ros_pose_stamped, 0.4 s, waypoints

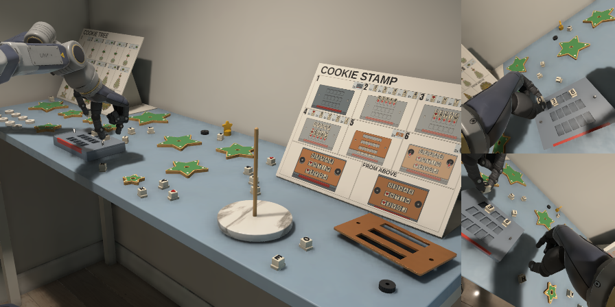R 469 -78 88, 0 1 -100, 82 57 1, 21, tips 15 22 125, 15 72 125, 6 43 74, -10 40 66, -21 39 60. L 424 114 102, 1 -16 -99, -88 -47 7, 3, tips 16 -34 124, 16 -60 125, 6 -45 63, -10 -43 56, -22 -42 51. Base. Camera 418 -1335 473, 27 90 -34, 96 -29 0
right_pose: {position: {x: 0.4695, y: -0.0779, z: 0.0882}, orientation: {x: 0.465, y: 0.885, z: 0.005, w: 0.000}}
right_gripper: {position: 0.0208}
right_thumb: {thumb_x: 0.0151, thumb_y: 0.0216, thumb_z: 0.1246}
right_index: {index_x: 0.0155, index_y: 0.0717, index_z: 0.1253}
right_middle: {middle_x: 0.0062, middle_y: 0.0432, middle_z: 0.0737}
right_ring: {ring_x: -0.0099, ring_y: 0.0403, ring_z: 0.0662}
right_little: {little_x: -0.0213, little_y: 0.0386, little_z: 0.0596}
left_pose: {position: {x: 0.4241, y: 0.1144, z: 0.1016}, orientation: {x: 0.856, y: -0.511, z: 0.046, w: 0.068}}
left_gripper: {position: 0.0031}
left_thumb: {thumb_x: 0.0160, thumb_y: -0.0342, thumb_z: 0.1240}
left_index: {index_x: 0.0163, index_y: -0.0596, index_z: 0.1252}
left_middle: {middle_x: 0.0065, middle_y: -0.0449, middle_z: 0.0626}
left_ring: {ring_x: -0.0101, ring_y: -0.0428, ring_z: 0.0559}
left_little: {little_x: -0.0219, little_y: -0.0419, little_z: 0.0511}
base: {forward: 0.0000, left: 0.0000, turn_left: 0.000}

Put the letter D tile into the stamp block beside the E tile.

right_pose: {position: {x: 0.4883, y: -0.1616, z: 0.0870}, orientation: {x: 0.738, y: 0.674, z: 0.001, w: 0.002}}
right_thumb: {thumb_x: 0.0153, thumb_y: 0.0214, thumb_z: 0.1246}
right_index: {index_x: 0.0154, index_y: 0.0722, index_z: 0.1252}
right_middle: {middle_x: 0.0059, middle_y: 0.0435, middle_z: 0.0733}
right_ring: {ring_x: -0.0099, ring_y: 0.0402, ring_z: 0.0653}
right_little: {little_x: -0.0210, little_y: 0.0387, little_z: 0.0598}
left_pose: {position: {x: 0.4247, y: 0.1139, z: 0.0719}, orientation: {x: 0.855, y: -0.513, z: 0.045, w: 0.067}}
left_gripper: {position: 0.0000}
left_thumb: {thumb_x: 0.0182, thumb_y: -0.0501, thumb_z: 0.1188}
left_index: {index_x: 0.0186, index_y: -0.0435, index_z: 0.1191}
left_middle: {middle_x: 0.0065, middle_y: -0.0449, middle_z: 0.0625}
left_ring: {ring_x: -0.0104, ring_y: -0.0422, ring_z: 0.0560}
left_little: {little_x: -0.0212, little_y: -0.0411, little_z: 0.0508}
base: {forward: 0.0001, left: -0.0002, turn_left: 0.000}
